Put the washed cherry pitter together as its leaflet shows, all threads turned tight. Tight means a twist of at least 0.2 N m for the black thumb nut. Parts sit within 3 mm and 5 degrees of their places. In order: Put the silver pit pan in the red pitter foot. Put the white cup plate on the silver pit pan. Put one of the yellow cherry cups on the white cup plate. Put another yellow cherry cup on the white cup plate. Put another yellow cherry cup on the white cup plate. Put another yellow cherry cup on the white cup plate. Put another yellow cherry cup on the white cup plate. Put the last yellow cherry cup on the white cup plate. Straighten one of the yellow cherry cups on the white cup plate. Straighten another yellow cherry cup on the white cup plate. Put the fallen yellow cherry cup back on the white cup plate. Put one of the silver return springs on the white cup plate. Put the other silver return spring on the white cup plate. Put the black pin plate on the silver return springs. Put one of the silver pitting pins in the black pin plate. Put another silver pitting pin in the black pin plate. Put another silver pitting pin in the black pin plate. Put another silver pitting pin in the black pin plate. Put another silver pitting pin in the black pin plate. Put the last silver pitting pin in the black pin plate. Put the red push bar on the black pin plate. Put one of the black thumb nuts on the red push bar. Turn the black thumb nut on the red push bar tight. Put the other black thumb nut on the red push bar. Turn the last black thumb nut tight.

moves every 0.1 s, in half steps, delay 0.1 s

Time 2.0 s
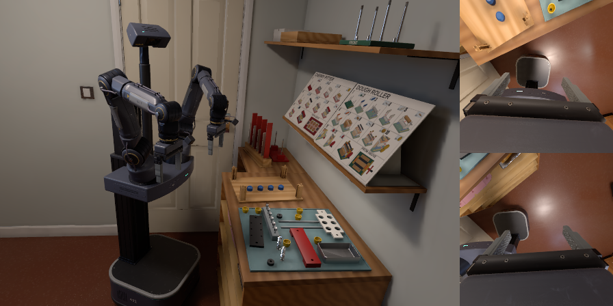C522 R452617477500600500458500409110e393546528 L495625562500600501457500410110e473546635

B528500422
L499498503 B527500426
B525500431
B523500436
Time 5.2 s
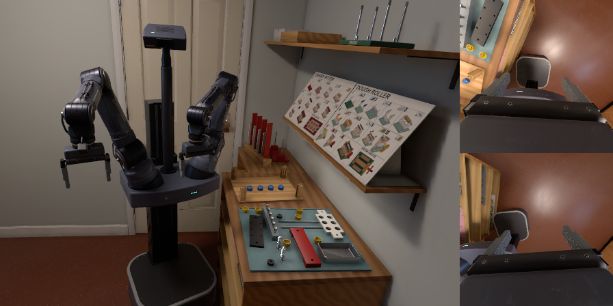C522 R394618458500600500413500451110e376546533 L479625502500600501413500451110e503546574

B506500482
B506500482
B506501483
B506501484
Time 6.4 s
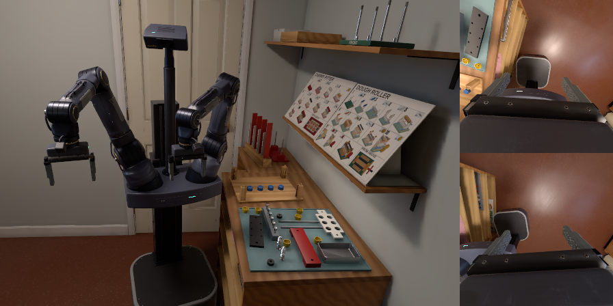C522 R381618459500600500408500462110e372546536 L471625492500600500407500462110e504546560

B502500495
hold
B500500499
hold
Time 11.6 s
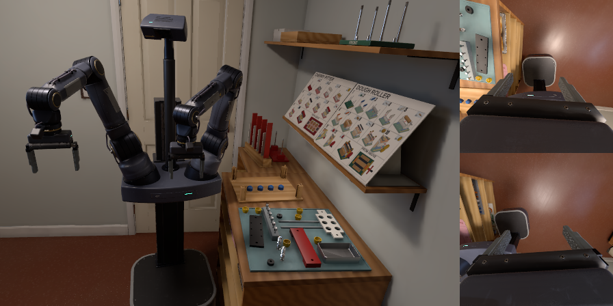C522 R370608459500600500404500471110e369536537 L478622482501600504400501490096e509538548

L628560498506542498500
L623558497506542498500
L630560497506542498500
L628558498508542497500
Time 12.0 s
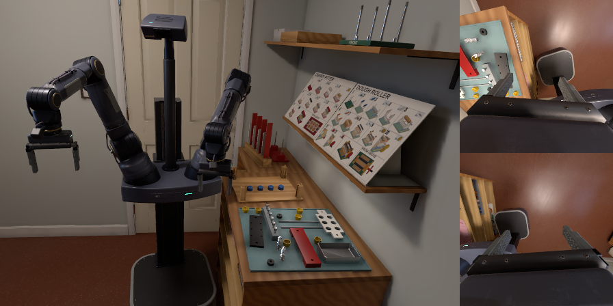C522 R370608459500600500404500471110e369536537 L505635481503600508402502521096e517541544

L630556497508544497500
L629554495506544498500
L631552495506544498500
L629550495505542496500
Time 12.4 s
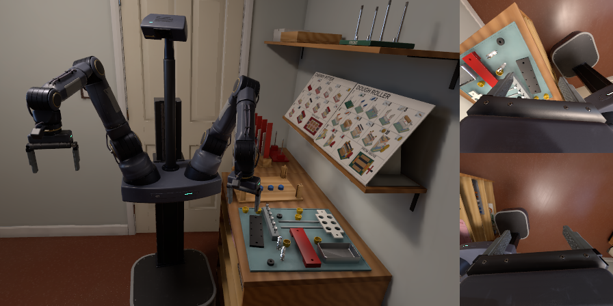C522 R370608459500600500404500471110e369536537 L532648480507599512413500550096e527548538

L633548496504542494500
L635546495504542492500
L634544492502542493500
L634542492502542493500
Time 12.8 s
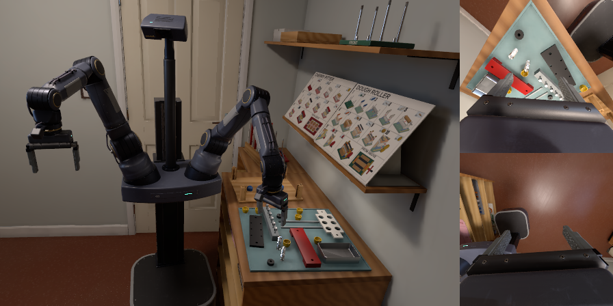C522 R370608459500600500404500471110e369536537 L557657479513598512430500571096e534555535

L632540492502542493500
L632538492502542493500
L634538492502542493500
L633536490501542491500
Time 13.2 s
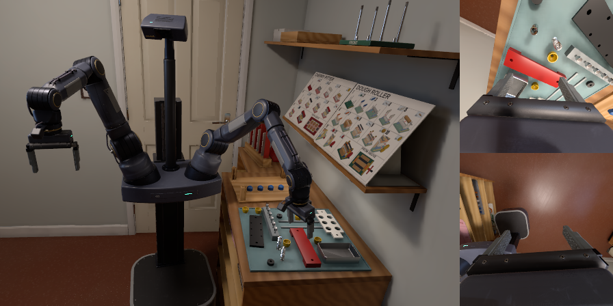C522 R370608459500600500404500471110e369536537 L589667477521597509458501591096e548570531

L632536490501542491500
L621532492502538493500
L598526491501532496500
L565516493501524496500
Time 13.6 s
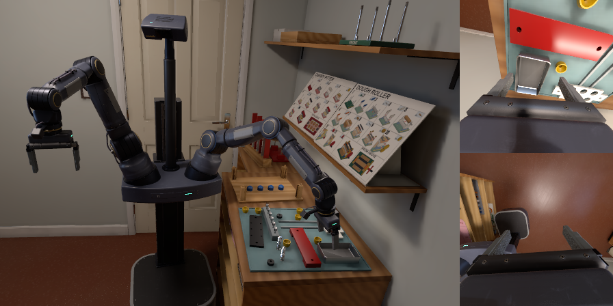C522 R370608459500600500404500471110e369536537 L613674475526596505482500598096e556583529

L534510495501516496500
L515512495
L511520496
L506516498
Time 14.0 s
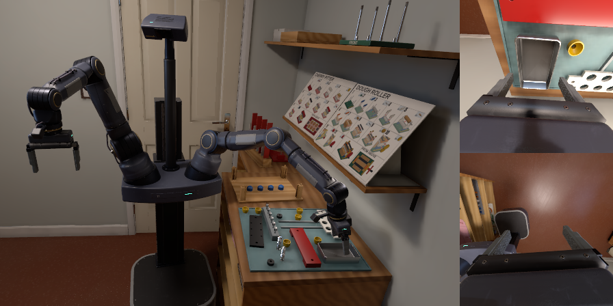C522 R370608459500600500404500471110e369536537 L623678474529596502494499600096e559593529

hold
hold
hold
hold
hold
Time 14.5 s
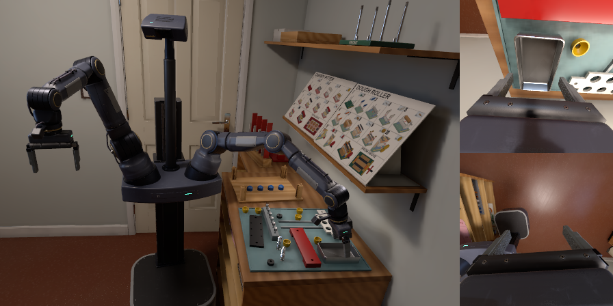C522 R370608459500600500404500471110e369536537 L624680474529596502494500600096e559595528

L496496501
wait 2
L499498503
hold
L499500503
L495510504498498501500
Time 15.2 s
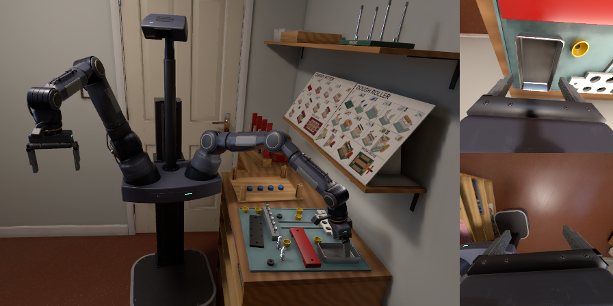C522 R370608459500600500404500471110e369536537 L624680474529596502494500600096e559595528

L492524503498496501500
L494530502500496500500
L496528501500498500482
L501516502
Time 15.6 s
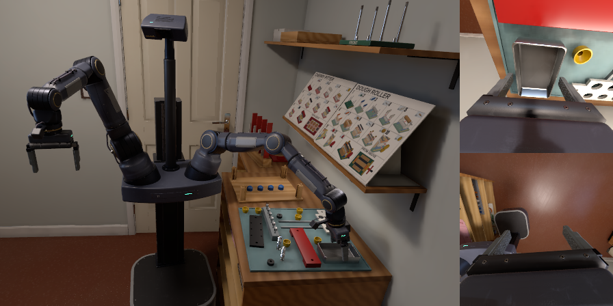C522 R370608459500600500404500471110e369536537 L623685474529596502492500600096e559597527

L501508502
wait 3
L496500501500500500494
hold
hold
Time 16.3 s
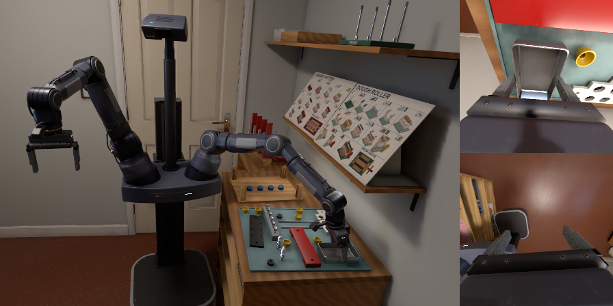C522 R370608459500600500404500471110e369536537 L623687474529596502492500600084e560598527

hold
L499482503
L497464503
L494446508
L485446520499498498500
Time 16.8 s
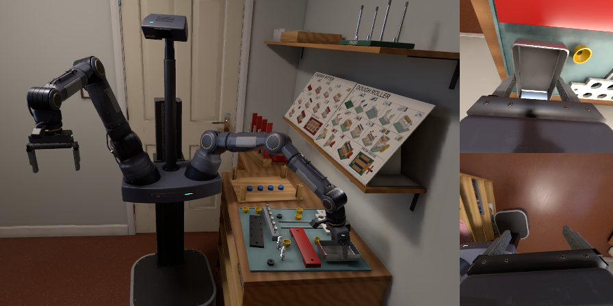C522 R370608459500600500404500471110e369536537 L623682474529596502492500600084e559596528

L470462544500496500500
L452480566500492500500
L438484592500484500500
L429474605500474500500
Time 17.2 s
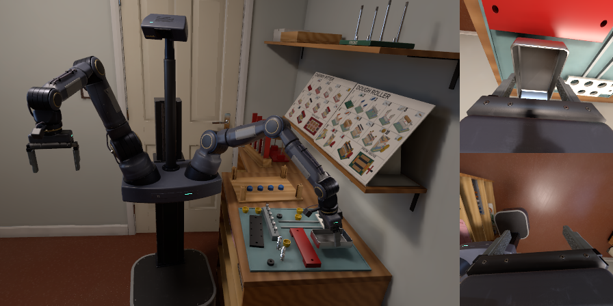C522 R370608459500600500404500471110e369536537 L614676487529596504486501599084e556576537

L428462614501466502500
L430454614501460502500
L431450615503458501500
L431448617503456501500
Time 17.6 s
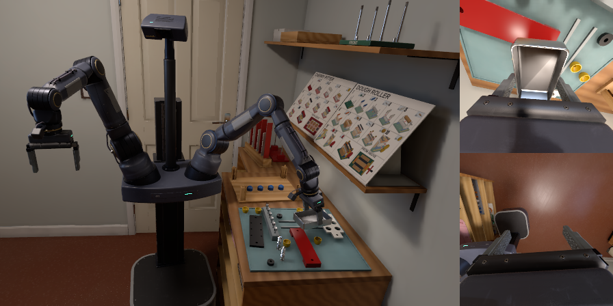C522 R370608459500600500404500471110e369536537 L599667511527596511460501592084e547557549

L435448616501458502500
L438446617501458502500
L442444618501458502500
L445440619501460502500
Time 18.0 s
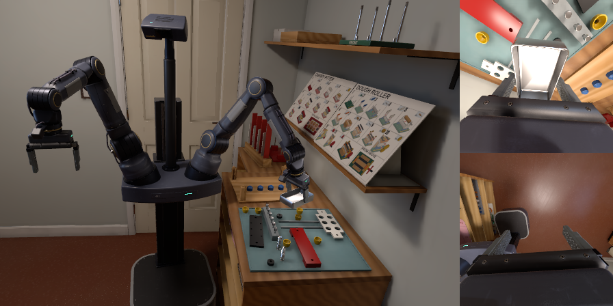C522 R370608459500600500404500471110e369536537 L587656536522596519434501575084e535544565

L452438617501460502500
L458436621503458501500
L464434621503458501500
L469432622501460502500
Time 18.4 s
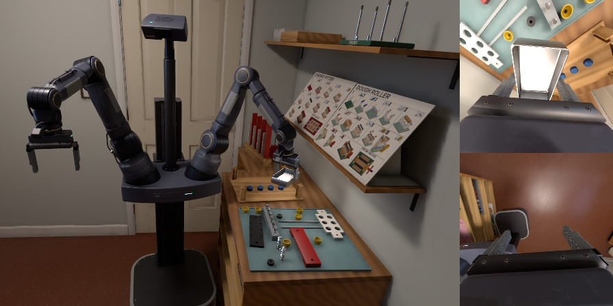C522 R370608459500600500404500471110e369536537 L579645557516596524417500556084e525538578

L475430622500460500500
L479428623500462500500
L483428621503462501500
L483426621503462501500
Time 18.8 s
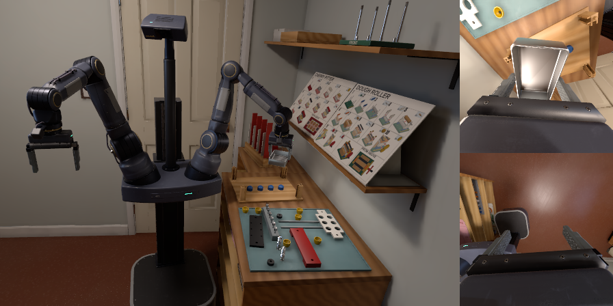C522 R370608459500600500404500471110e369536536 L574630582509596526405501531084e508535593

L483426621502462499500
L484428617500464500500e454498507
L483428621500464500500
L484430617503466501500
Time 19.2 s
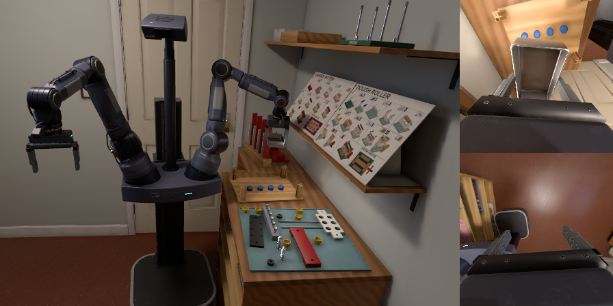C522 R370608459500600500404500471110e369536537 L569614610501596528400500501084e495535598

L484432613503466501500
L484436604502468499500
L488454578500476500500
L492468553500484500500
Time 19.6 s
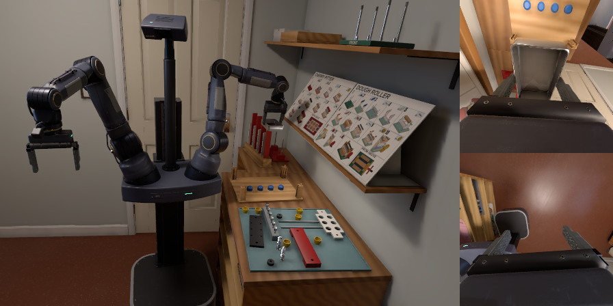C522 R370608459500600500404500471110e369536537 L567602630495596528402500480084e494534597

L499484523
L500494506503498501500
hold
L500500500
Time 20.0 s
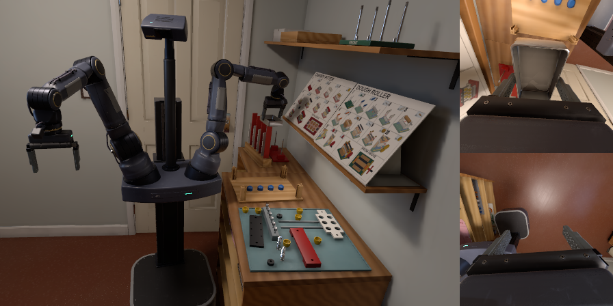C522 R370608459500600500404500471110e369536537 L566599634493596528403500475084e496534595

hold
hold
L500500500
L502502499
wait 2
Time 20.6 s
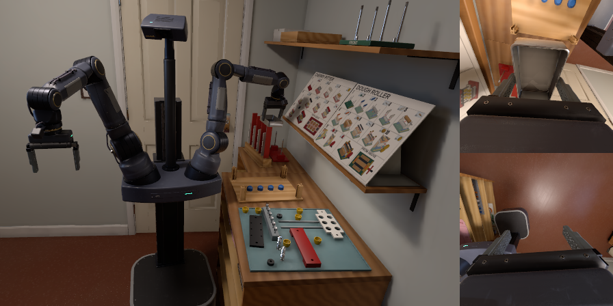C522 R370608459500600500404500471110e369536537 L566600634493596528403500475084e496534595

hold
B496501499
B484502497
B468505494
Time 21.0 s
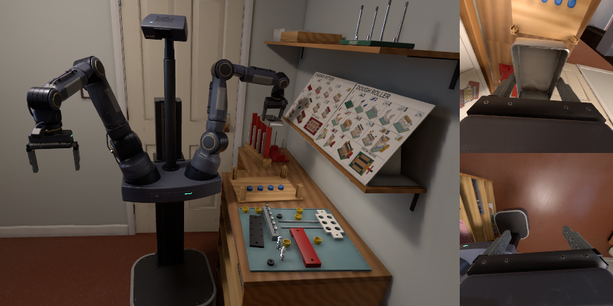C522 R369608461500600500404500472110e368536539 L567600635493596529403500476084e496534598

B455507492
L497500511497500499500 B449508490
B450508490
B457507492
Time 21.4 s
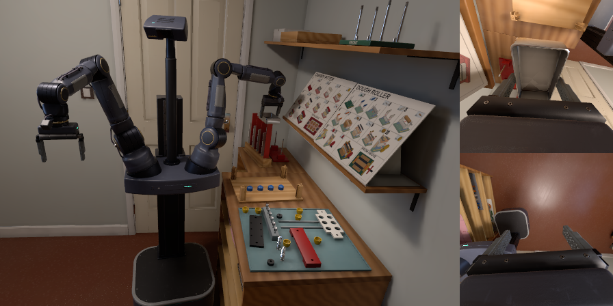C522 R363608485500600500403500474110e365536561 L565600653494596527402500478084e494534616

B470504495
B486502497
hold
B500500500
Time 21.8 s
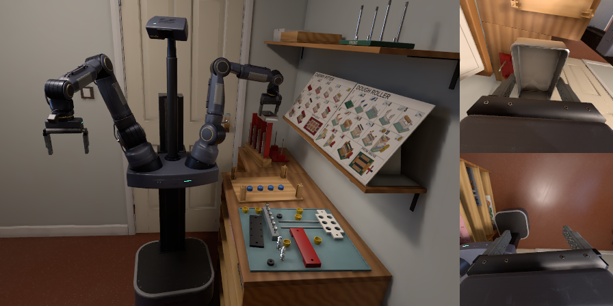C522 R361608493500600500403500475110e364536570 L565600660494596528402500479084e493534624

B499500500
B497500500
B495501499
B494501499
